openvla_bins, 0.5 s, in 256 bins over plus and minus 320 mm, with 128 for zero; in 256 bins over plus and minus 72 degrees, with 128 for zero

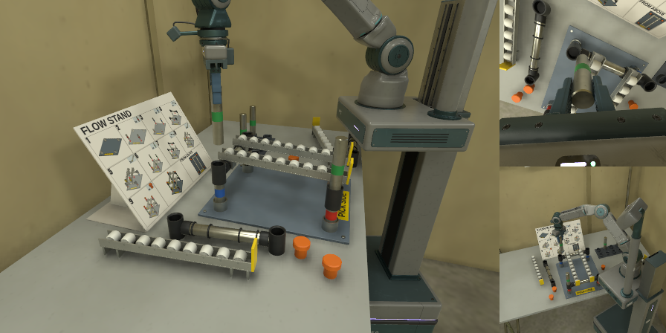R -83 -170 732, 0 90 43, -19 -42 88, 27. Base. Camera 1227, 0 -90 -43

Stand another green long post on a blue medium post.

127 137 124 129 127 127 0 128 128 128
